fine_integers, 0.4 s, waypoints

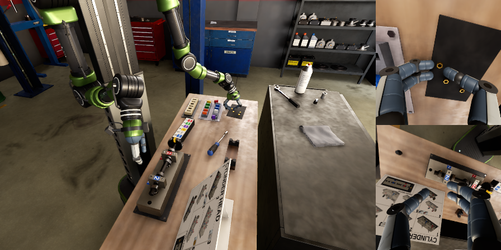R 448 -220 1110, 0 0 -100, -82 57 0, 35, tips 0 -27 146, 12 25 147, -12 25 147. L 242 621 805, 0 0 -100, 87 50 0, 16, tips 0 17 130, 12 -16 131, -12 -16 131. Base. Camera 907 -402 1599, -59 52 -62, 68 73 -2
44774,-21980,110964,14519,-27859,-29,3453,0,-2659,14558,1151,2506,14669,-1151,2502,14668,24163,62146,80484,-15736,-27188,1,1587,0,1711,12962,1151,-1593,13084,-1151,-1579,13054,0,0,0

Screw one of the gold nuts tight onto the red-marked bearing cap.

44774,-22005,110961,14524,-27871,-40,3475,0,-2708,14582,1151,2516,14664,-1151,2512,14663,24213,62303,80090,-15725,-27199,1,1575,0,1731,12973,1152,-1564,13108,-1152,-1582,13118,-13,20,0
